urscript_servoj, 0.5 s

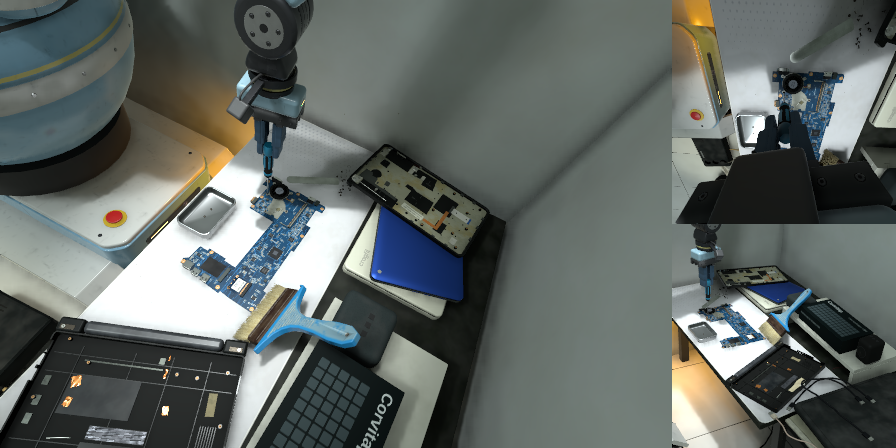R joints -12 69 -2 126 -1 -15 -91, 564 57 139, 0 -4 -100, 98 22 0, 17. Camera 796 -333 595, -11 56 -82, 89 43 17
servoj([-0.2038, 1.1974, -0.0414, 2.2025, -0.0121, -0.2548, -1.5905])
rq_move(209)

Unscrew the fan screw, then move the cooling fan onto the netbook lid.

servoj([-0.3092, 1.2173, -0.1540, 2.2204, -0.3843, -0.3351, -1.9509])
rq_move(255)
